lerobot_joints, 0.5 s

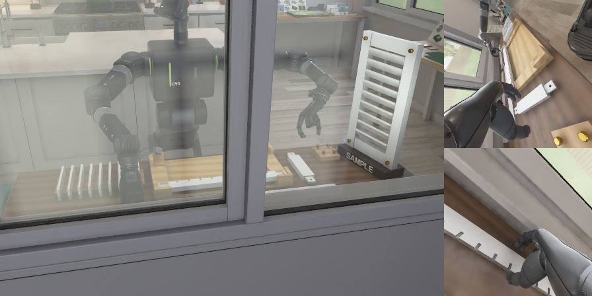R joints 83 34 -91 53 70 -44 29, 701 -294 823, 0 0 -100, 100 -1 0, 55, tips 15 12 124, 24 82 125, 6 82 125, -10 40 66, -21 40 59. L joints 64 85 -64 88 125 -61 -100, 461 458 909, 42 5 -91, -11 99 0, 61, tips 15 -9 124, 24 -85 126, 6 -85 125, -10 -40 66, -22 -39 60. Torso joints 256. Base. Camera 1927 -368 1653, -86 26 -45, 28 96 1
{"right_j1.pos": 83.2, "right_j2.pos": 33.7, "right_j3.pos": -91.3, "right_j4.pos": 52.7, "right_j5.pos": 70.0, "right_j6.pos": -44.5, "right_j7.pos": 28.7, "right_grip.pos": 57, "right_thumb_x.pos": 15.1, "right_thumb_y.pos": 12.0, "right_thumb_z.pos": 124.5, "right_index_x.pos": 23.6, "right_index_y.pos": 82.1, "right_index_z.pos": 125.4, "right_middle_x.pos": 6.4, "right_middle_y.pos": 81.9, "right_middle_z.pos": 125.2, "right_ring_x.pos": -9.6, "right_ring_y.pos": 39.7, "right_ring_z.pos": 66.1, "right_little_x.pos": -21.0, "right_little_y.pos": 39.5, "right_little_z.pos": 59.4, "left_j1.pos": 64.3, "left_j2.pos": 84.5, "left_j3.pos": -64.3, "left_j4.pos": 87.8, "left_j5.pos": 125.3, "left_j6.pos": -61.4, "left_j7.pos": -100.4, "left_grip.pos": 63, "left_thumb_x.pos": 15.0, "left_thumb_y.pos": -9.2, "left_thumb_z.pos": 124.4, "left_index_x.pos": 24.1, "left_index_y.pos": -84.7, "left_index_z.pos": 125.6, "left_middle_x.pos": 6.2, "left_middle_y.pos": -84.9, "left_middle_z.pos": 125.3, "left_ring_x.pos": -9.8, "left_ring_y.pos": -39.9, "left_ring_z.pos": 66.4, "left_little_x.pos": -21.7, "left_little_y.pos": -39.1, "left_little_z.pos": 60.0, "t1.pos": 255.9, "forward.pos": 0.0, "left.pos": 0.0, "turn_left.pos": 0.0}

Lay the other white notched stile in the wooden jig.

{"right_j1.pos": 80.8, "right_j2.pos": 32.1, "right_j3.pos": -90.9, "right_j4.pos": 49.5, "right_j5.pos": 69.8, "right_j6.pos": -42.1, "right_j7.pos": 27.6, "right_grip.pos": 57, "right_thumb_x.pos": 15.3, "right_thumb_y.pos": 11.7, "right_thumb_z.pos": 124.5, "right_index_x.pos": 23.7, "right_index_y.pos": 81.6, "right_index_z.pos": 124.9, "right_middle_x.pos": 6.5, "right_middle_y.pos": 81.7, "right_middle_z.pos": 125.2, "right_ring_x.pos": -9.7, "right_ring_y.pos": 39.6, "right_ring_z.pos": 66.1, "right_little_x.pos": -20.7, "right_little_y.pos": 39.5, "right_little_z.pos": 59.5, "left_j1.pos": 64.3, "left_j2.pos": 84.5, "left_j3.pos": -64.3, "left_j4.pos": 87.7, "left_j5.pos": 125.3, "left_j6.pos": -61.4, "left_j7.pos": -100.4, "left_grip.pos": 64, "left_thumb_x.pos": 15.2, "left_thumb_y.pos": -8.8, "left_thumb_z.pos": 124.4, "left_index_x.pos": 24.1, "left_index_y.pos": -84.9, "left_index_z.pos": 125.6, "left_middle_x.pos": 6.1, "left_middle_y.pos": -85.4, "left_middle_z.pos": 125.4, "left_ring_x.pos": -9.7, "left_ring_y.pos": -40.1, "left_ring_z.pos": 66.0, "left_little_x.pos": -20.8, "left_little_y.pos": -39.3, "left_little_z.pos": 59.5, "t1.pos": 255.9, "forward.pos": -0.1, "left.pos": 0.1, "turn_left.pos": 0.0}
